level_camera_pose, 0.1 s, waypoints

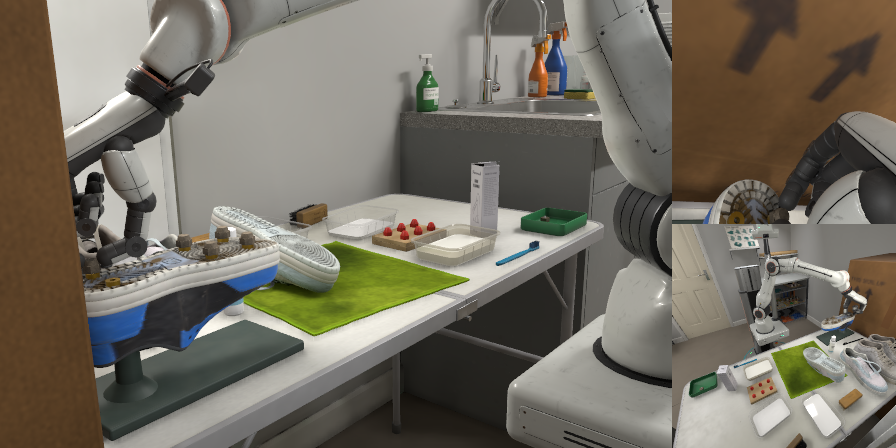R -273 215 681, -2 100 0, -95 -2 -30, 1, tips 24 49 155, 26 81 157, 9 62 98, -14 58 87, -31 57 79. Base. Camera 1072, -1 24 97, 100 3 0
R432554420498600500405498470001t500500500i500500500m500500500r500500500l500500500 B500500500

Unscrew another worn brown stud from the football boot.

R432554420498600498413497451000t502504498i501496498 B500501500
